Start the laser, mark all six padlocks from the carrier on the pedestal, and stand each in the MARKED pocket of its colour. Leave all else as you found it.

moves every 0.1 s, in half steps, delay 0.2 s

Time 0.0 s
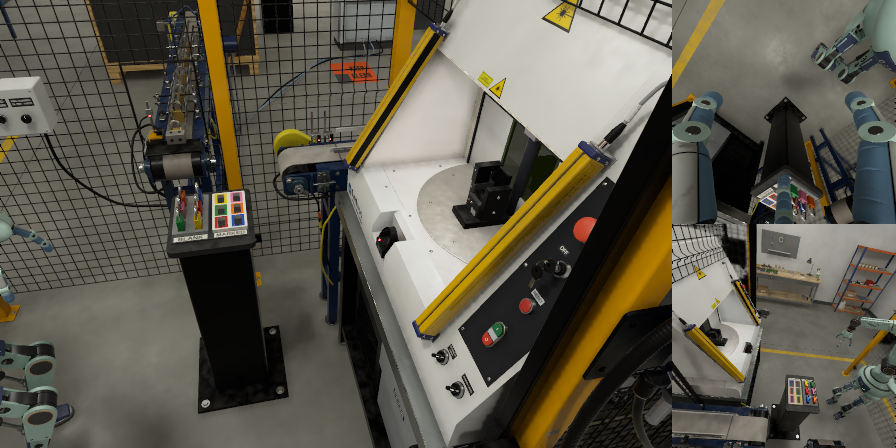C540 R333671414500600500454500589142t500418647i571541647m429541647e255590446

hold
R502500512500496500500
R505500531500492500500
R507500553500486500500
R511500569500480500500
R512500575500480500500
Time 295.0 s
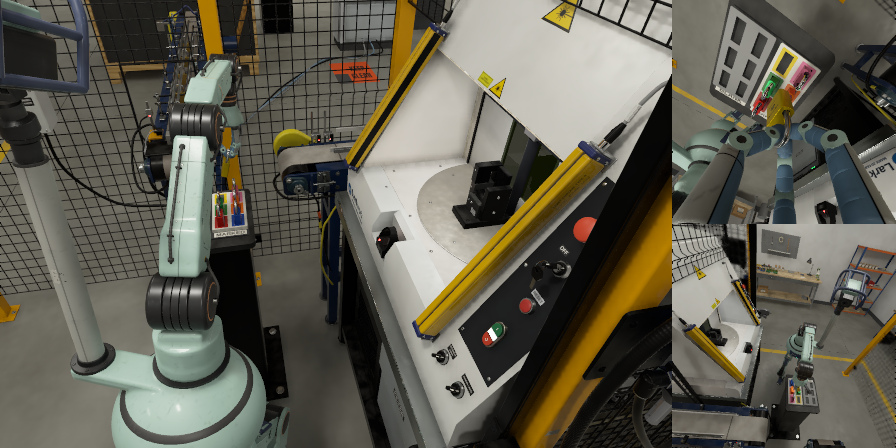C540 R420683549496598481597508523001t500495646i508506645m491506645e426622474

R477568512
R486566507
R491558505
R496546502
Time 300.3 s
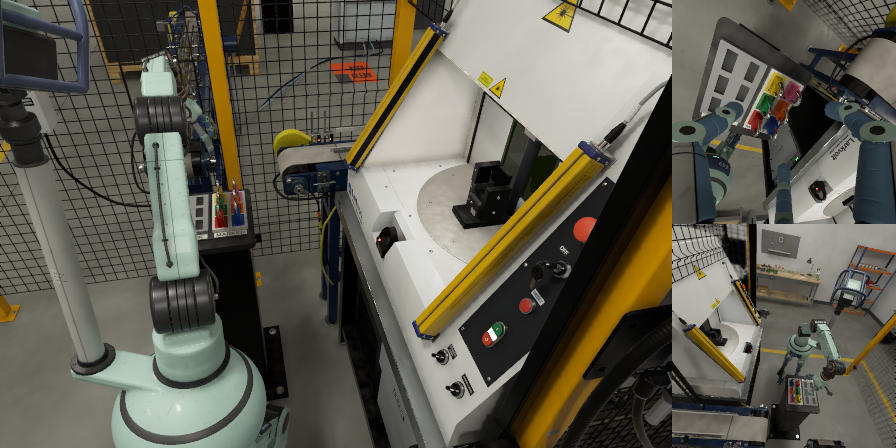C540 R402670549527596505594473519103t500441647i552530647m448530646e411612464

hold
hold
hold
hold
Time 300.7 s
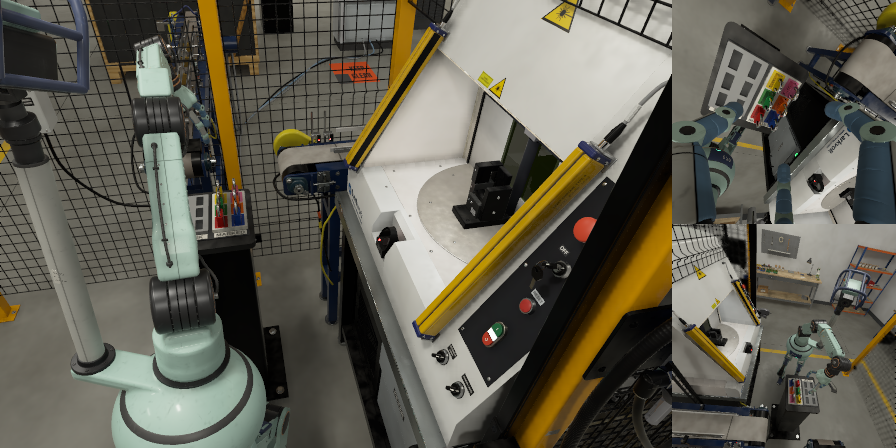C540 R401665549527596504594473519103t500441647i552530647m448530646e411612464

hold
hold
hold
hold
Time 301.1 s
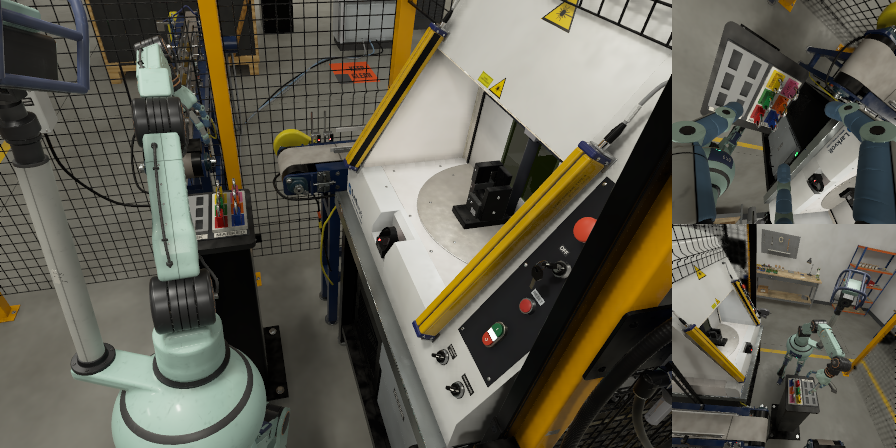C540 R401665549527596504594473519103t500441647i552530647m448530646e411612464

hold
hold
hold
hold
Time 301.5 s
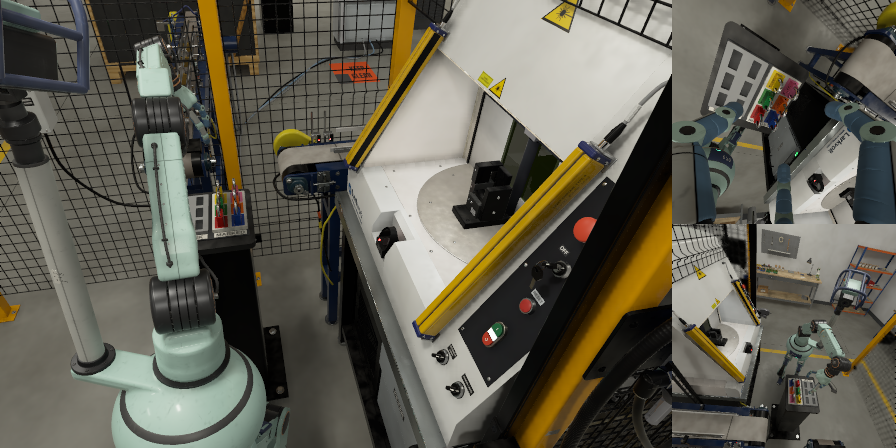C540 R401665549527596504594473519103t500441647i552530647m448530646e411612464

done
